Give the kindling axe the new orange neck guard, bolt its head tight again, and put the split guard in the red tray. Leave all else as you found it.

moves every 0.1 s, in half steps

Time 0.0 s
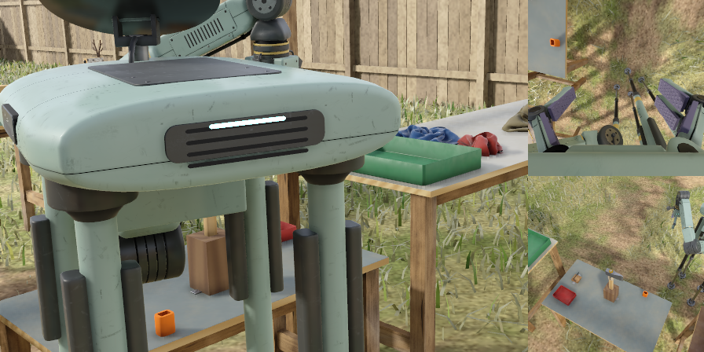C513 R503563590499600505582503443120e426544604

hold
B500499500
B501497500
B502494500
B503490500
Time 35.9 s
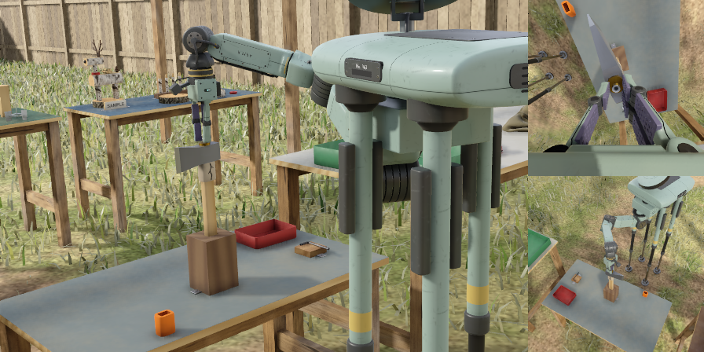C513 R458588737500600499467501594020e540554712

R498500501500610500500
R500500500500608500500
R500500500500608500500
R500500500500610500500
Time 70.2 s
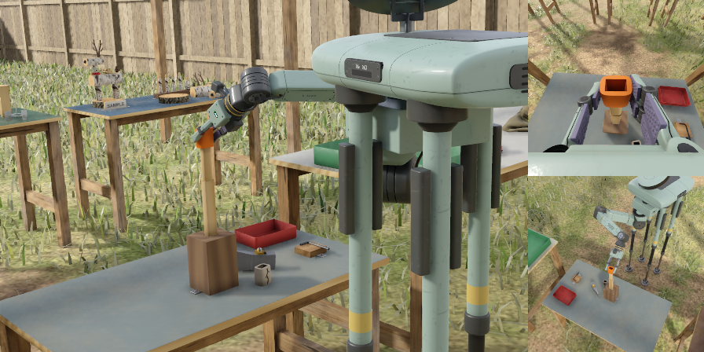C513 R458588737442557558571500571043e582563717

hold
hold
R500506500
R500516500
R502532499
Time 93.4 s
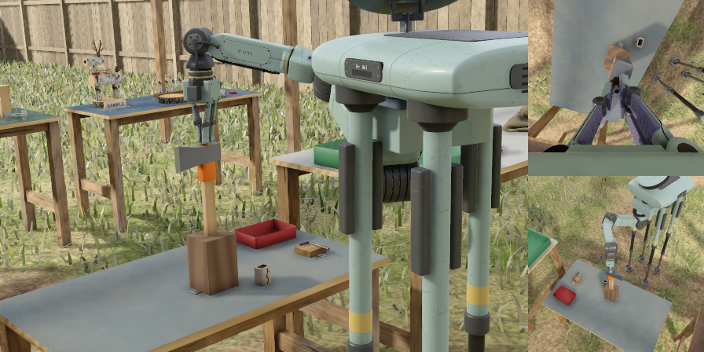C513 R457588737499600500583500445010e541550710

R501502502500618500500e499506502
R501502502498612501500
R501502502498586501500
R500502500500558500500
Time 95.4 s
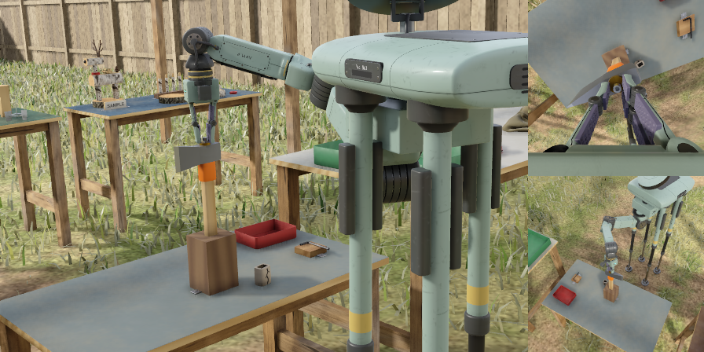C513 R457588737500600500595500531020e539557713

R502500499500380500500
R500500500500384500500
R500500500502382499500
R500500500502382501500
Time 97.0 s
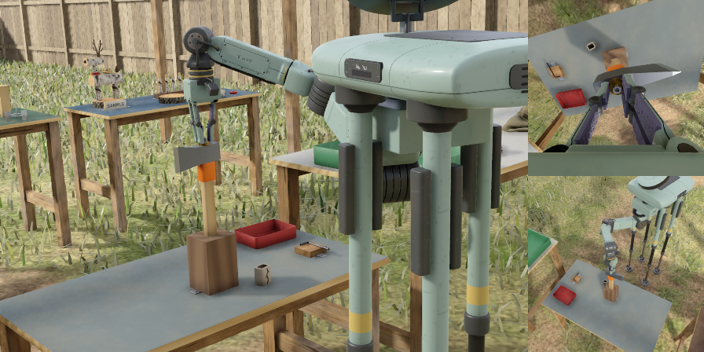C513 R458588737500600500417500445020e538561714

R500500500500412500500
R500500500500446500500
R500500500500488500500
R500500500500526500500
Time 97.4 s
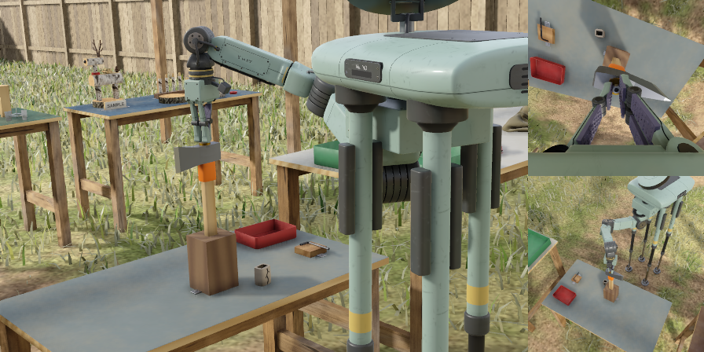C513 R458588737499600500446499416011e538562715

R500500500500568500500
R500500500500598500500
R502500499500614500500
R502500499498618501500
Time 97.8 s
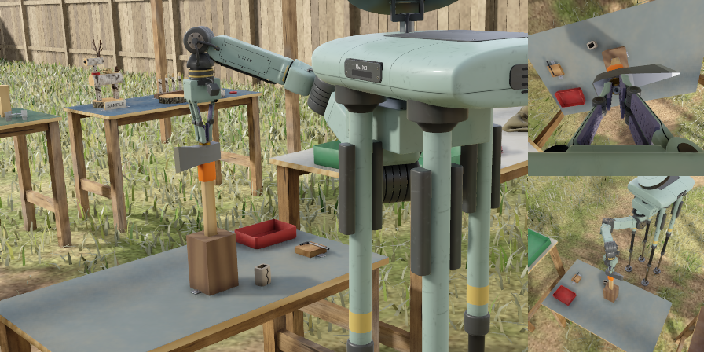C513 R458588737500600500412500452010e539560714

R500500500498620501500
R499500498498620501500
R499500498500618500500
R500500500500618500500
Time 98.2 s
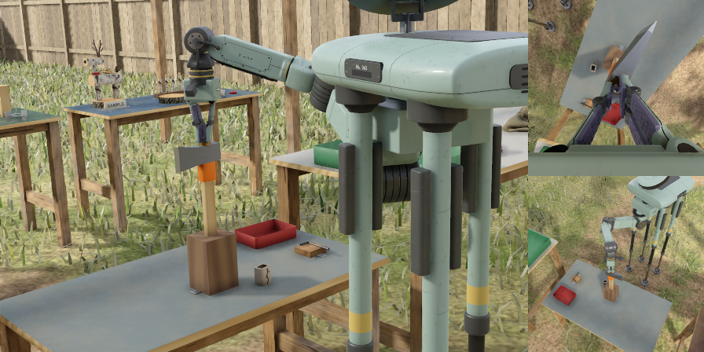C513 R458588737499600500409500542010e540558714

R500500500500620500500
R500500500500616500500
R500500500500618500500
R500500500498620501500
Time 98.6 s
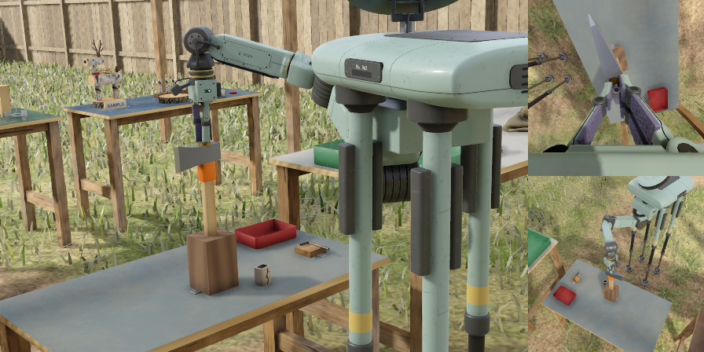C513 R458588737499600500470500595010e540555712

R500500500498620501500
R498500501498620501500
R498500501500618500500
R498498501500618500500
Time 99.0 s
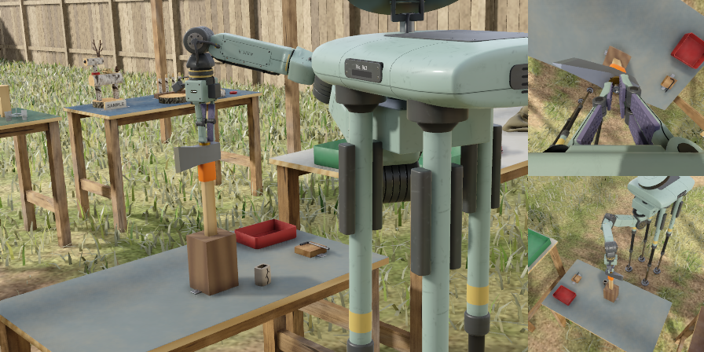C513 R458588737499600500551500586010e541552711

R500498500498618501500e499496498
R500500500498618501500
R500500500498616501500e498498499
R500500500498618501500e497504503
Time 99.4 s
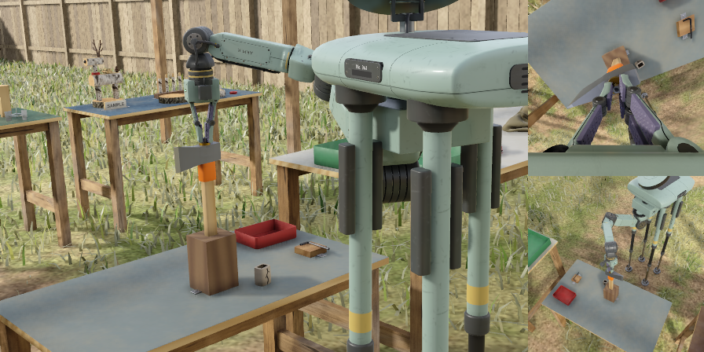C513 R457588737499600500595501530010e541550710

R500500500498620501500
R501500502498620501500e499496498
R501500502498618501500e499504502
R500500500498618501500
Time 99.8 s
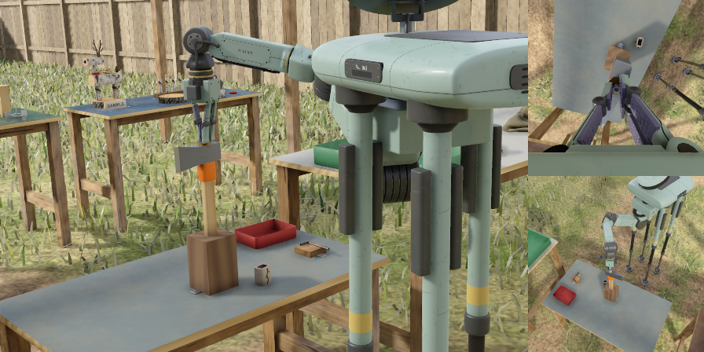C513 R458588737499600500581501442010e541551710

R500500500498620501500
R502500499500614500500
R502498501500588500500
R501498502498558501500
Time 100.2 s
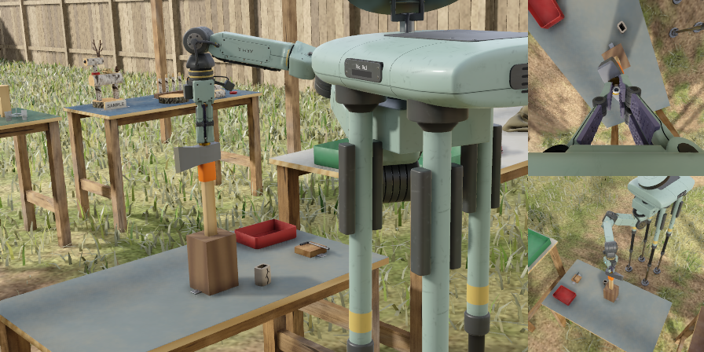C513 R458588737499600500524500403010e541548709

R500498500498528501500
hold
hold
R500498500500500500500
R500498500500498500510
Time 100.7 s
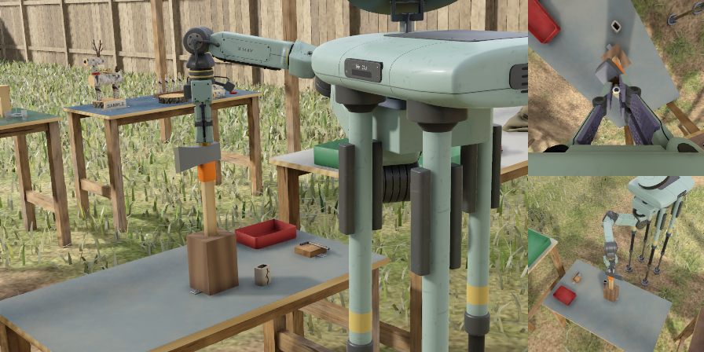C513 R458588737499600500506500400010e541547708

R500498500500484500500
R500498500500464500500
R500498500500430500500
R500498500502402499500
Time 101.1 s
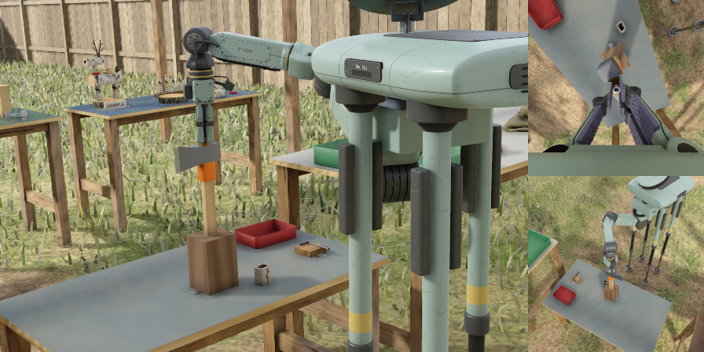C513 R458588737499600500531500405010e541549709

R500498500502386499500
R500498500500382500500
R499500498500380500500
R500502500500382500500
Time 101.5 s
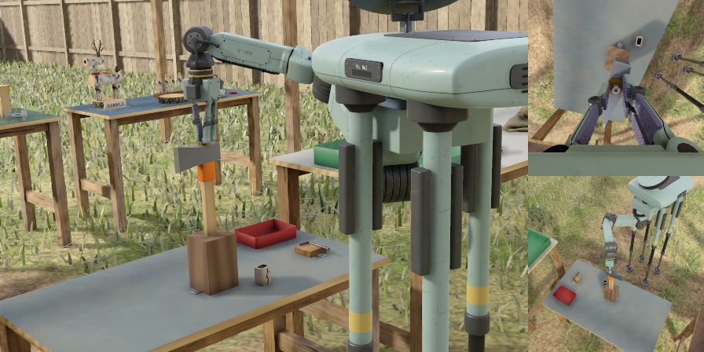C513 R458588737500600500585500448020e540552711

R500500500502382499500
R499500498501382502500
R499502498500382500500
R502500499502384499500
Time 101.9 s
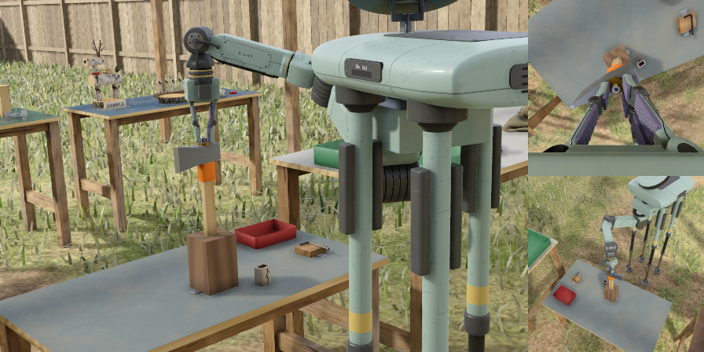C513 R458588737499600500593501537020e540555712

R500500500502380499500
R502500499500382500500
R502500499500382500500
R500500500500382500500
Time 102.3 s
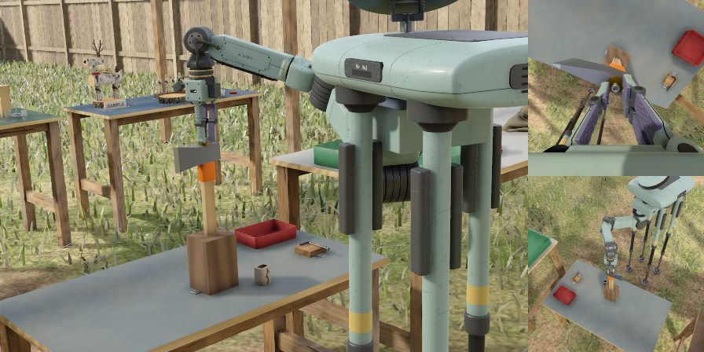C513 R458588737499600499535501594020e539558714

R500500500501380502500
R499500498500382500500
R502500499502382499500
R500500500502382499500
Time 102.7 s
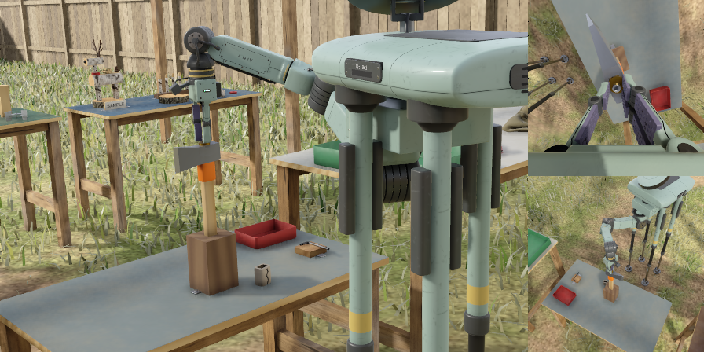C513 R458588737499600499463501593020e539561714

R500500500501382502500
R500500500500380500500e500500500
R501500502502382499500
R501500502502384499500
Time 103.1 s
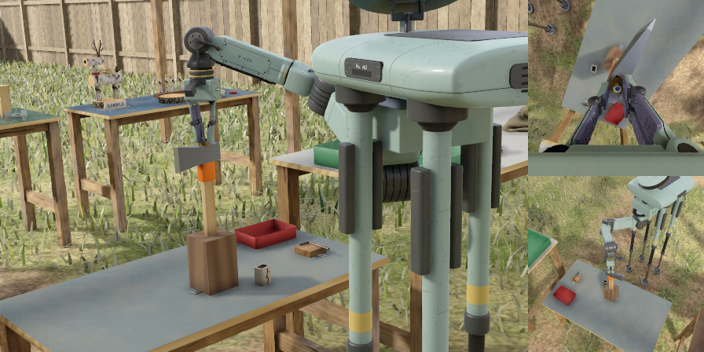C513 R458588737499600500403500526020e538561715

R500500500500382500500
R500500500500382500500
R500500500500382500500
R500500500502388499480
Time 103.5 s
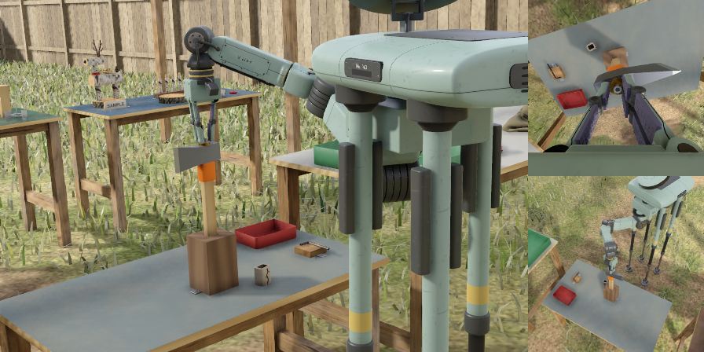C513 R458588737500600499416499446020e538563715

R500500500500412500500
R501500502500446500500
R501500502500488500500e505488496
R500500500500526500500e510476493
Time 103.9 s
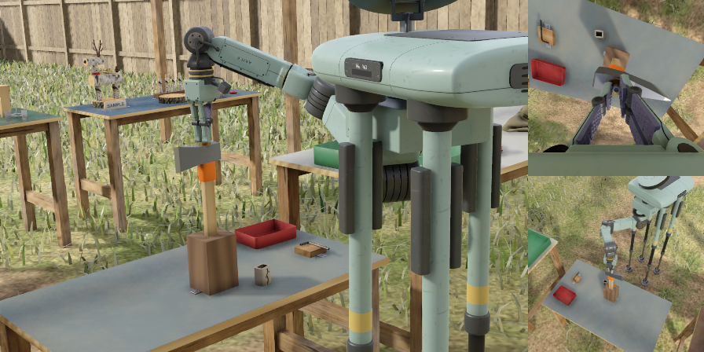C513 R458588737500600499445499416011e537563715

R500500500500568500500
R500500500500598500500
R500500500500614500500
R499500498500618500500
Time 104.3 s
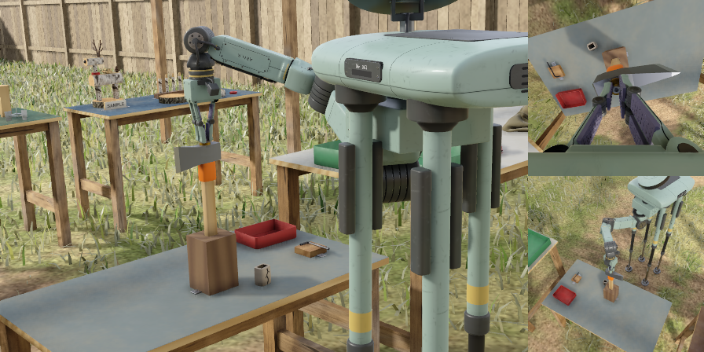C513 R458588737500600500407499463011e539559714

R499500498498620501500
R500500500498618501500
R500500500500620500500
R500500500500620500500
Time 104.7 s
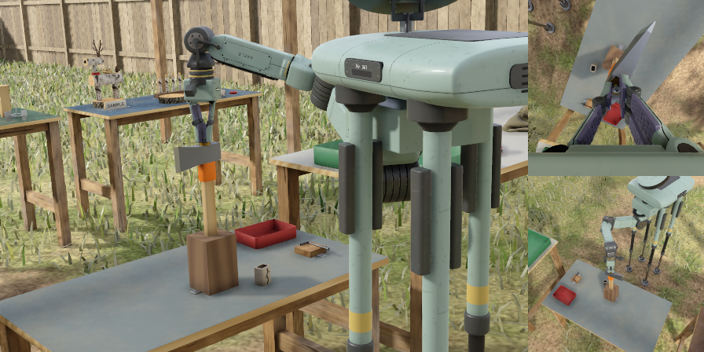C513 R458588737499600500410499543010e540557713

R499500498498620501500e503492497
R500500500498616501500
R500500500498618501500
R500500500499620498500
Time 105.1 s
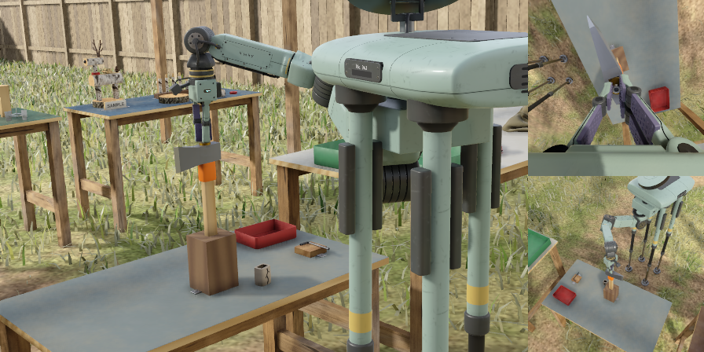C513 R458588737499600500462500593010e541554712

R500500500498618499500
R498500499498620501500
R500500500500620500500
R500500500500618500500
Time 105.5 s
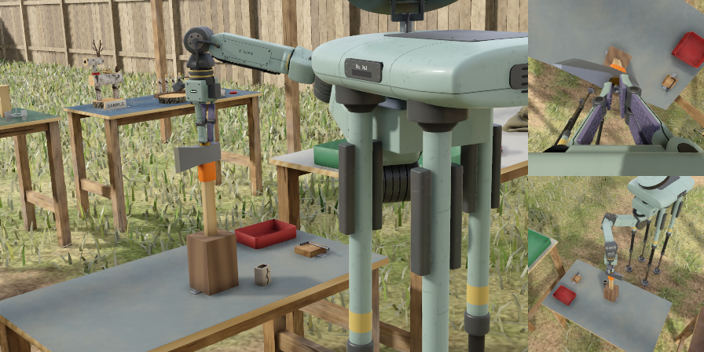C513 R458588737499600500543501590010e541551710

R498500501498620501500e499492496
R501500502498618501500e497508505
R498500501498618501500
R500500500500620500500e498500501
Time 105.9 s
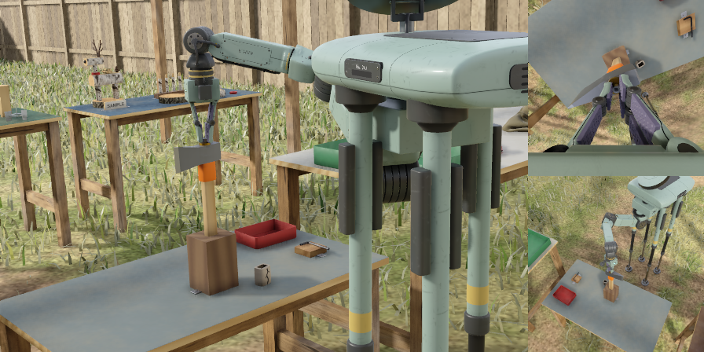C513 R458588737499600500598501519010e541551710

R500500500499620498500e496504501
R501500502498618501500
R501500502498618501500e499496498
R502500501500618500500e498500501
